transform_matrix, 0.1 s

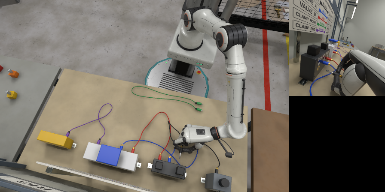R 734 142 855, 45 -28 -85, 8 -94 35, 0, tips 25 53 153, 26 81 155, 9 64 89, -14 61 80, -31 59 72. Base. Camera 949 29 1875, -40 -16 -90, -35 94 -1
matrix: 0.891 0.076 0.448 0.734 0.220 -0.935 -0.278 0.142 0.398 0.346 -0.850 0.855; gripper: 0.000; thumb: 0.025 0.053 0.153; index: 0.026 0.081 0.155; middle: 0.009 0.064 0.089; ring: -0.014 0.061 0.080; little: -0.031 0.059 0.072
base: 0.000 0.000 0.000

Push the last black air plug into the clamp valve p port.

matrix: 0.890 0.075 0.449 0.734 0.218 -0.936 -0.276 0.142 0.399 0.344 -0.850 0.855; thumb: 0.027 0.066 0.147; index: 0.028 0.069 0.149; middle: 0.009 0.065 0.086; ring: -0.014 0.062 0.077; little: -0.031 0.060 0.070
